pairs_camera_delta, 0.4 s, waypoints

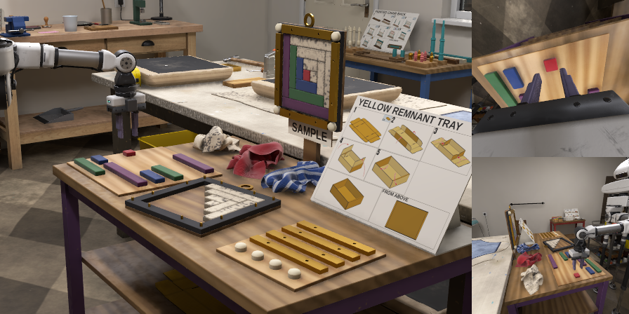R -336 -74 2262, 1 96 27, 83 -16 54, 38. Base. Camera 642, 0 -96 -28

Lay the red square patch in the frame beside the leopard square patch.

position x=-23 y=+3 z=+43 rotation rx=+0.3 ry=+0.1 rz=+0.6
